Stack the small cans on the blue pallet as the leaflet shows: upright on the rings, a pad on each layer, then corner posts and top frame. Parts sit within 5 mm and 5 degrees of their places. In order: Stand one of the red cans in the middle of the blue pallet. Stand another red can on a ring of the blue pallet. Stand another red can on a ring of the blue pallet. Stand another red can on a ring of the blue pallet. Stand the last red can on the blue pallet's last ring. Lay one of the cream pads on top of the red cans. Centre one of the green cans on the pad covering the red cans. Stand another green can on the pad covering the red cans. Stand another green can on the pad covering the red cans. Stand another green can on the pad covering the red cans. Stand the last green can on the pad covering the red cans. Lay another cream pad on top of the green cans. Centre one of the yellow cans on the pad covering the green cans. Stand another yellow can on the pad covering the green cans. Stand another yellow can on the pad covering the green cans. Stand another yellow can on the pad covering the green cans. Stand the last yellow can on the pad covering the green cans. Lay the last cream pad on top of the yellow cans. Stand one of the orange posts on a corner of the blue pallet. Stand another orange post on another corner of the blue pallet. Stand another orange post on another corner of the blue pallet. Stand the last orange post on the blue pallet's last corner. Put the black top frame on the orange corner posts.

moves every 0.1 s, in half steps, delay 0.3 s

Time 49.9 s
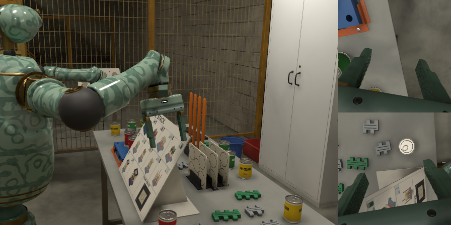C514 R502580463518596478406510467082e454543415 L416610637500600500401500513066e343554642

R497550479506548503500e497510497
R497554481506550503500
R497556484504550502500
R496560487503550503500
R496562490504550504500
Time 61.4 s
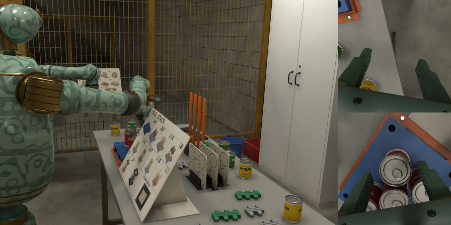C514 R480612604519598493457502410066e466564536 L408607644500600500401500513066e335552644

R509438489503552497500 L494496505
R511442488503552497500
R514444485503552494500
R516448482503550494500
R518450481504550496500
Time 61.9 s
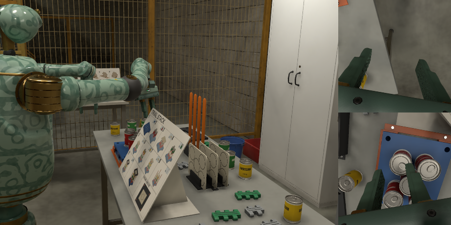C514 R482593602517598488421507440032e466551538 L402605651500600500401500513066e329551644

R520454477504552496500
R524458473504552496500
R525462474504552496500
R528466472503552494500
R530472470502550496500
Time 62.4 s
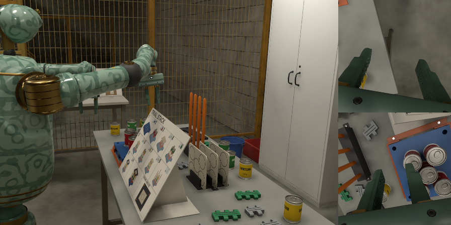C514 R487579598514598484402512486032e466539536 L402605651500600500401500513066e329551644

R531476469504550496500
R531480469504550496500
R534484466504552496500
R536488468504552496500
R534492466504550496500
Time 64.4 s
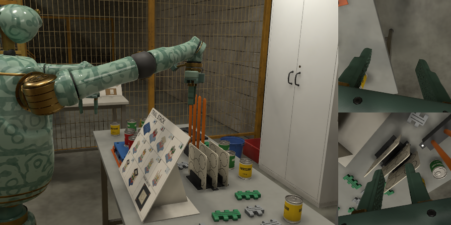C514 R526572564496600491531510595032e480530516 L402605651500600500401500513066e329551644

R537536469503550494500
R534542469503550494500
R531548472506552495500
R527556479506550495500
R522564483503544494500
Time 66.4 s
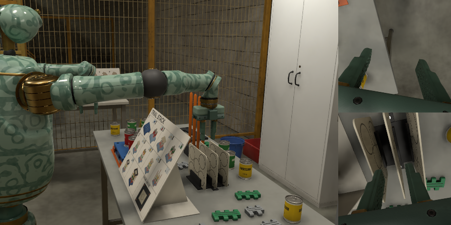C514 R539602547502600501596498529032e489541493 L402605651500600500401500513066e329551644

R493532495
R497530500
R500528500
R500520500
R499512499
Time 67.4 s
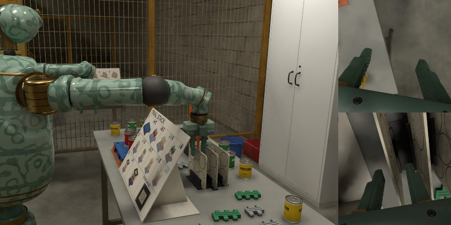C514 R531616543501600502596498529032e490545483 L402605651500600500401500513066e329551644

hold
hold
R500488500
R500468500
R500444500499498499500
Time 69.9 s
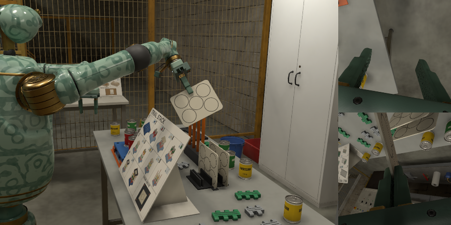C514 R524560566547577456508545589002e475524521 L402605651500600500401500513066e329551644

R468466548482454492500
R465468551482454492500
R459472553482454489500
R452480554484454488500
R446488557484454488500
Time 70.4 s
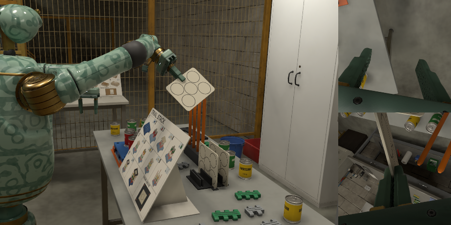C514 R516550579570565469475562575002e472521524 L402605651500600500401500513066e329551644

R439496555484456488500
R433506555485456486500
R428520552487454485500
R424534547487456482500
R420548543488460481500
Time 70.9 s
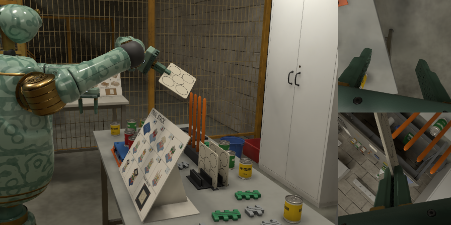C514 R501546595585552495456577547002e470522527 L402605651500600500401500513066e329551644

R423556537490464480500e496538522
R429566529490468480500
R434572522491474478500
R440576517493480477500
R443582511493484477500
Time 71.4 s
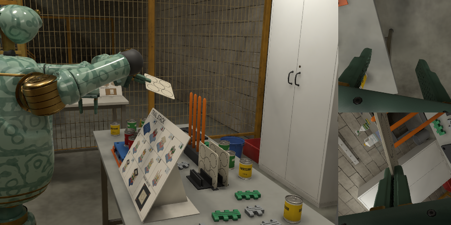C514 R480559607590537524459589520002e468529532 L402605651500600500401500513066e329551644

R449584509493488477500
R456588505493494477500
R462592502494498478500
R467592500493500480500
R476592497494504481500
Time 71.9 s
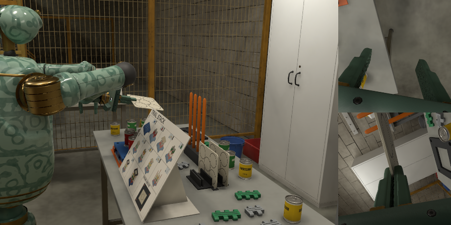C514 R464581611591518536478597508002e461541542 L402605651500600500401500513066e329551644

R483590496495508483500
R489574497496506487500e459576505
R494552497496504493500e478564493
R499528496497502497500e492540491
R500510497 L499500499
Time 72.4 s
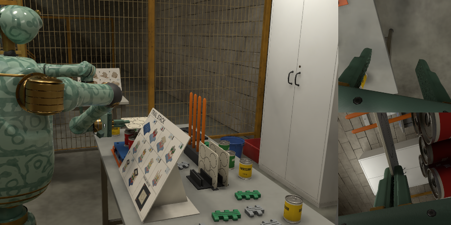C514 R458607611595502531497600503002e447561550 L402605651500600500401500513066e329551644

R501502499
hold
hold
R504506499500502500500
R507514499e497520497
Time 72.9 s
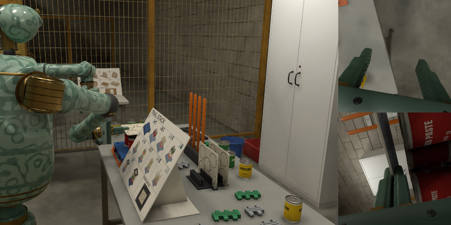C514 R457613610595500530499600501002e444571549 L402605651500600500401500513066e329551644

R504518499e497524494
R503518497e497522494
R500512497e497518497
R499508499e497514497
R499504499500500500500
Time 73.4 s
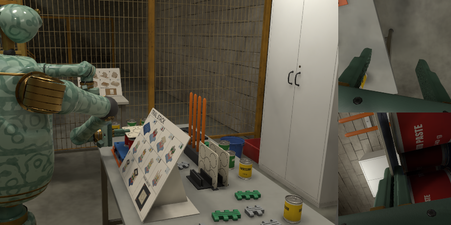C514 R459616610596500529499600502002e443574548 L402605651500600500401500513066e329551644

hold
hold
R500500500500502500520
hold
hold
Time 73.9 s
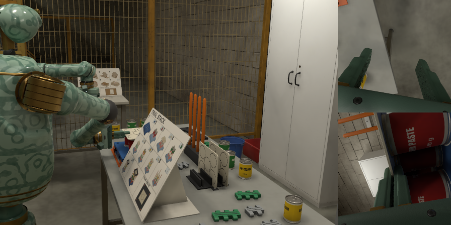C514 R458618610596500529499600501002e443576547 L402605651500600500401500513066e329551644

hold
R490498495
R469498490e499530487
R460498488500498500500e500548479
R461496490501496501500e498552474
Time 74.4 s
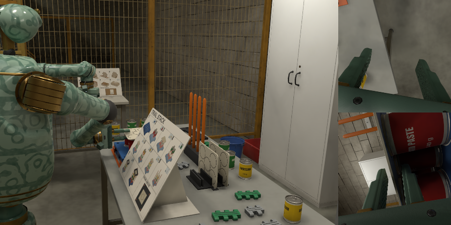C514 R458618610596500529499600501022e442577547 L402605651500600500401500513066e329551644

R462492494501496504500e489572458
R478476496500496506500e499566455
R502448509499490511500e532510476
R521428524499486514500e552456501
R535416533500490508500e548436511
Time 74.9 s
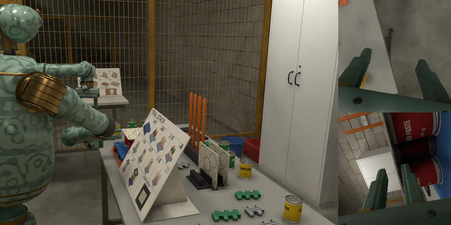C514 R448616608595504531495600501022e442590541 L402605651500600500401500513066e329551644

R542412535500500500500e530438519
R544414533501510489500
R537426529502514482500
R525446518502510485500
R514466509502506490500
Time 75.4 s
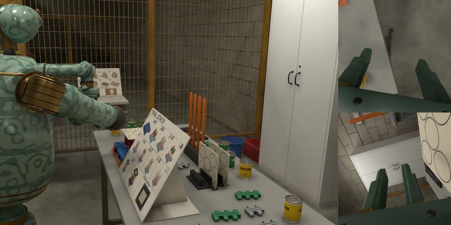C514 R456595616593510536490599500022e451581540 L402605651500600500401500513066e329551644

R506486503500504494500
hold
R499500499
hold
B501500500
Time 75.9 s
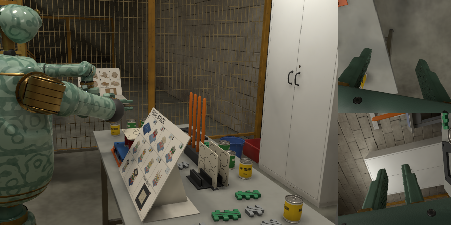C514 R461585620596500529500600501022e449575545 L402605651500600500401500513066e329551644

B505500500
B511500500
B515500500
B515500500
B512500500
B507500500
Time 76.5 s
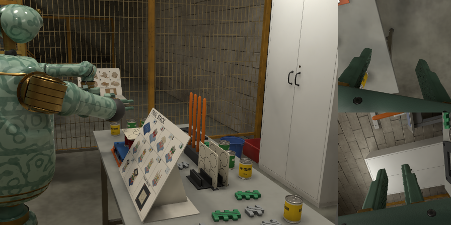C514 R463585621596500529500600501022e451575547 L403605652500600500401500513066e331551646

hold
hold
B502500500
B504500500
B504500500
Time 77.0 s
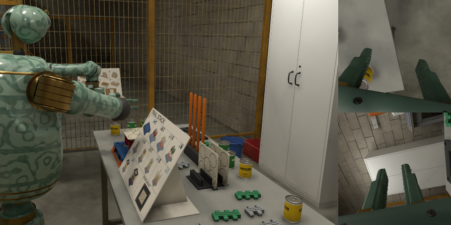C514 R467585625596500529500600501022e455575550 L407605656500600500401500513066e335551650

B505500500
B506500500
B506500501
B507500501
B508500500
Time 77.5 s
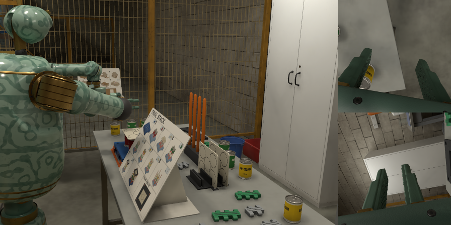C514 R468585626596500529500600501022e456575552 L408605658500600500401500513066e336551651

B509500500
B509500500
B510500500
B510500500
B510500500
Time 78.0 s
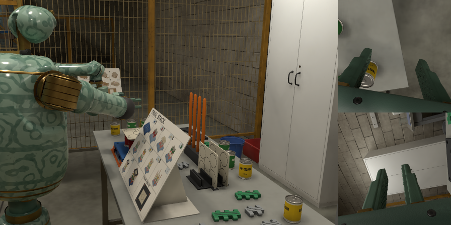C514 R471585630596500529500600501022e459575555 L411605661500600500401500513066e339551654

B510500500
B511500500
B511500500
B510500500
B510500500
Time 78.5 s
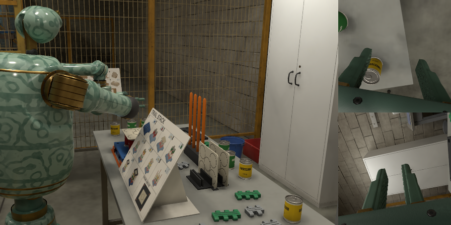C514 R475585634596500529500600501022e463575559 L415605665500600500401500513066e342551658

B510500500
B509500500
B508500500
B508500500
B507500501
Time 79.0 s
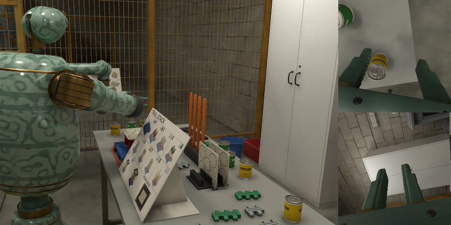C514 R479585638596500529500600501022e467575563 L419605669500600500401500513066e347551662

B506501501
B506500500
R499498499 B505500500
B504500500
hold
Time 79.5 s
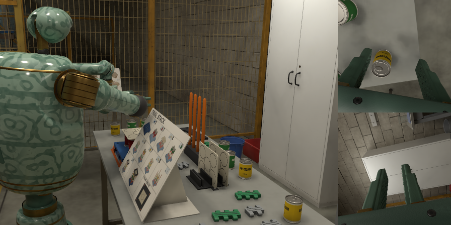C514 R481585641596500529500600501022e470575566 L422605672500600500401500513066e349551665

B502500500
hold
hold
hold
B501500500
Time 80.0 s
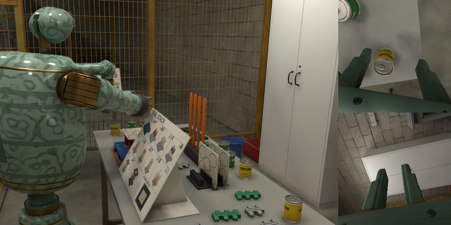C514 R483585642596500529500600501022e471575567 L423605673500600500401500513066e351551666

B502500500
B502500500
B503500500
B503500500
B503500500
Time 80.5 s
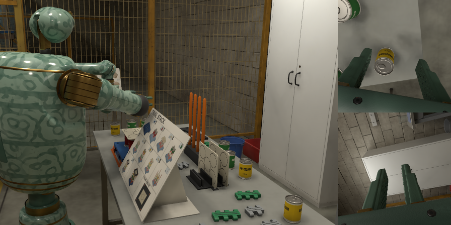C514 R483585642596500529500600501022e472575568 L423605673500600500401500513066e351551667

B504500500
B504500500
B505500500
B505500500
B505500500
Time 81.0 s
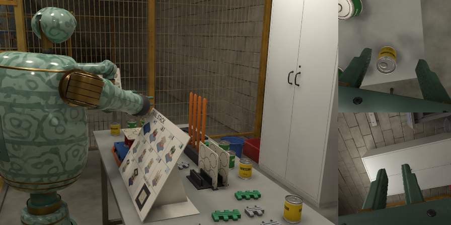C514 R484585644596500529500600501022e473575569 L425605675500600500401500513066e352551668

B505500500
B505500500
B505500500
B505500500
B505500500
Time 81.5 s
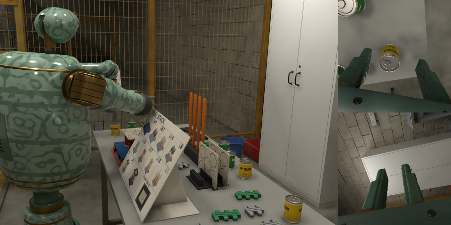C514 R486585646596500529500600501022e475575571 L427605677500600500401500513066e354551670

B505500500
B505500500
B505500500
B505500500
B504500500
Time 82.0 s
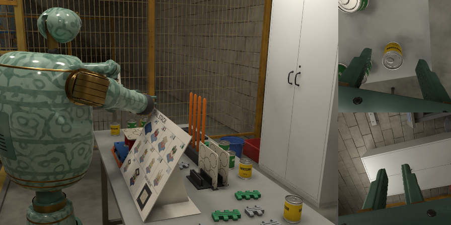C514 R488585648596500529500600501022e477575573 L428605679500600500401500513066e356551672

B503500500
B503500500
B503500501
B503500501
hold
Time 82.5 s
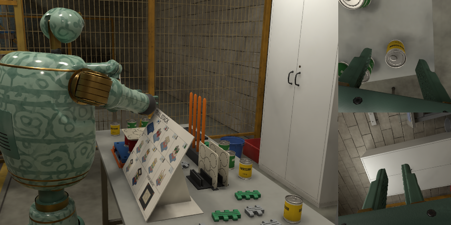C514 R490585649596500529500600501022e478575575 L430605680500600500401500513066e358551674

B502500500
hold
hold
hold
R500496500
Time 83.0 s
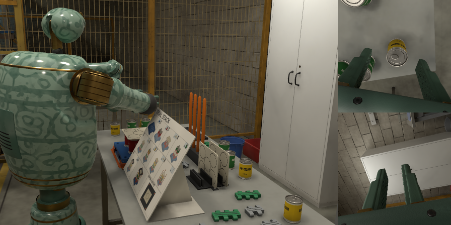C514 R491585651596500529500600501022e479575576 L431605681500600500401500513066e359551675

R514488509493496498500
R527476521485492498500
R543464539473488497500
R558456555463484498500 L500500497500500500516
R566452561455484501500 L508508488500498500500
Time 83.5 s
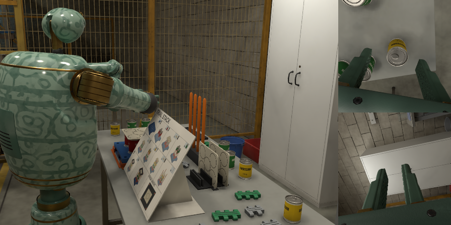C514 R492584652595500531500600499022e480573576 L431605682500600500401500513066e359551675

R569452562450484502500 L520518474
R572452556450486505500 L533532459500496500500
R573452548450488507500 L542544446500492500500
R573452533451490512500 L550544439500490500500
R577452517451494515500 L553538436500490500500
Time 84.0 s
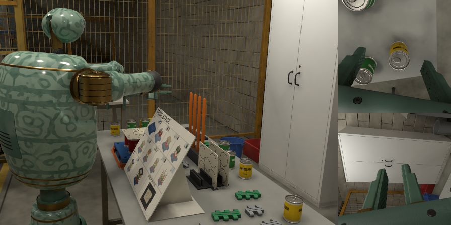C514 R508572667591511541505593464022e484550578 L433607679500600500401500512082e361552675

R570462485455498516500 L553526436500492500500
R559472455459500521500 L550514442499494499500
R548484425459502523500e543462470 L536510457499496499500
R530496402460502528500 L520508474
R518502392462504532500 L509506489
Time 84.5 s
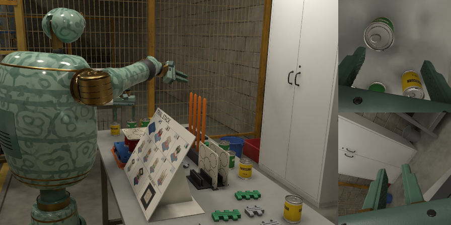C514 R528560673586538535500568427022e478540581 L447618663499600500400499503082e375557672

R508508390463506536500
R504510388465508539500
R501508388467508541500 L497498500
R507504391472506541500e536482451 Le499498501
R512500400478506539500
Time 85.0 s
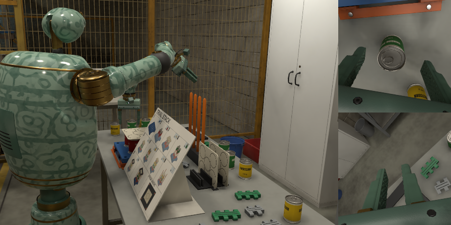C514 R537559647571569513484534407022e494532568 L452620656500600500400500501082e382558670

R515496427483504529500
R516492458489502518500
R509494481
hold
R500500497500502500500
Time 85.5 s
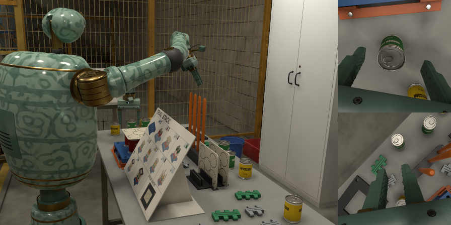C514 R540560621544590493474505404022e504528555 L452620656500600500400500501082e381557670

hold
hold
hold
L501510510
L502524520
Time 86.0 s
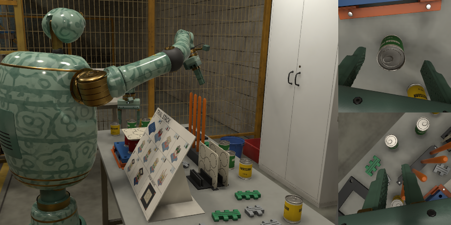C514 R541559618541591491473502404022e504527555 L452620656500600499400500501082e381557670

L500538521501498501500
L500544521
L501542513
L500536503
L499532499
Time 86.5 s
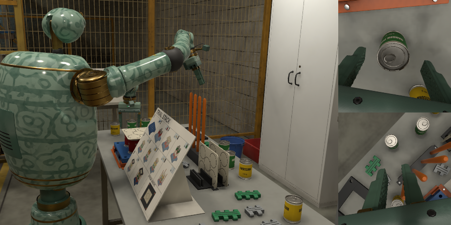C514 R541559618541591491473502404022e504527555 L453627660499600500400499501082e382560669

L499528499
L500522500
L500514500
L499508499
hold
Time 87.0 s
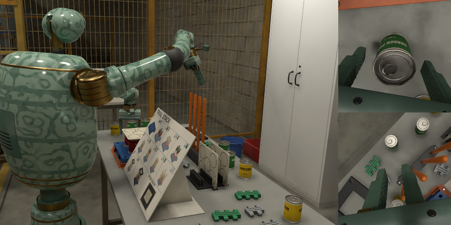C514 R541559618541591491473502404022e504527555 L453636661499600500400499501082e382566668

hold
hold
L500498500500500500460
L500498500500500500460
L499498499500500500473
hold
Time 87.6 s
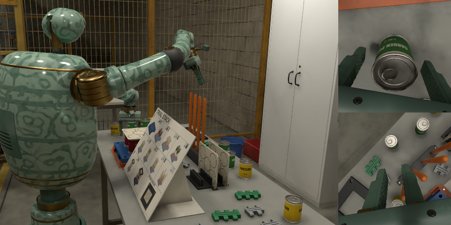C514 R541559618541591491473502404022e504527555 L453638661499600500400499501082e382568668

L499488499
L500472500
L500448500
L499424499
L499408499500504500500
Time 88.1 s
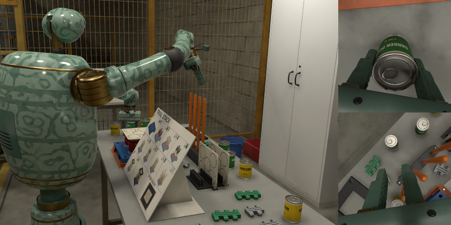C514 R541559618541591491473502404022e504527555 L453637661499600500400499501052e382567668

L499400496500510500500
L502404482500522500500
L508414464500536500500e511462498
R499498499 L510432448500544500500
L512448435500546500500
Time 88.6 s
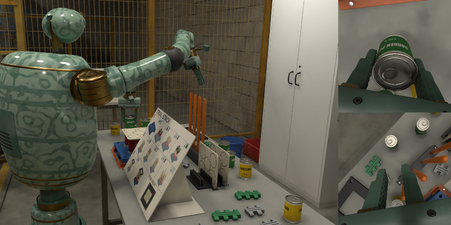C514 R541559618541591491473502404022e504527555 L453616661500600500400500504052e381555670

L515460430500548500500
L518468427500548500500
L521476427500546500500
L521480427500548500500
L522484426500546500500e547504474
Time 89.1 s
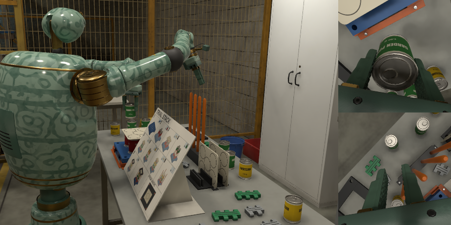C514 R541559618541591490473502404022e504527555 L456599647500600501410500544052e386547669

L525488421500546500500
L528492421500544500500
L529494422500540500500
L524498438500530500500
L515506460499514499500
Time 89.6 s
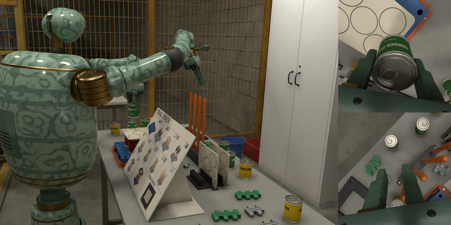C514 R541559618541591490473502404022e504527555 L462594626500600501439500579052e399547662

L507508481499504499500
L502504493
hold
hold
hold
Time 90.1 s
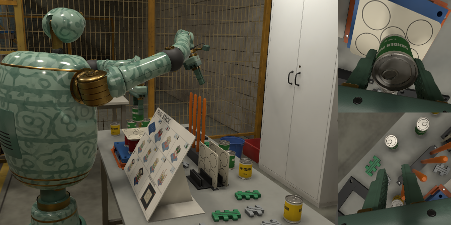C514 R541559618541591491473502404022e504527555 L468595612501600500458500591052e408547654

L500514500
L503530500e501530499
L503534500e503534497
L500534500
L499534499
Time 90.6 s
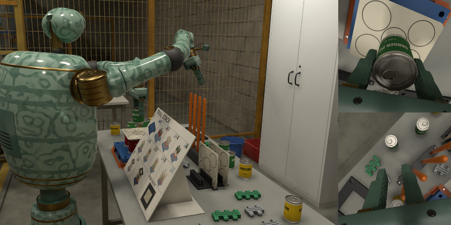C514 R541559618541591491473502404022e504527555 L468598612501600500458500591052e409549654

L499532499
L499522499
L500516500
hold
hold
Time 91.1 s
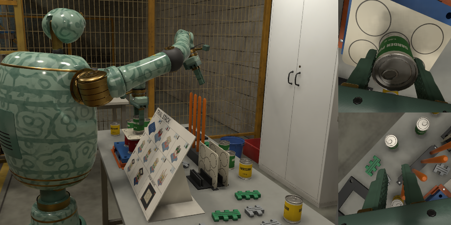C514 R541559618541591491473502404022e504527555 L468608612501600500458500591052e409557654

hold
hold
L497502500500500500514
hold
hold
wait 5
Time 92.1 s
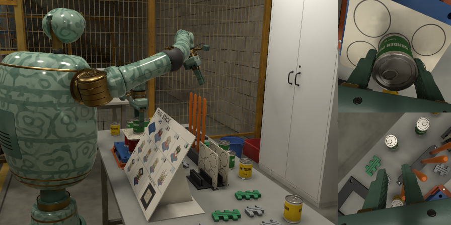C514 R541559618541591491473502404022e504527555 L468609612501600500458500591052e408558654

L500488497
L499470499
L500450500
L500432500e503454500
L508436512501508501500e503460497
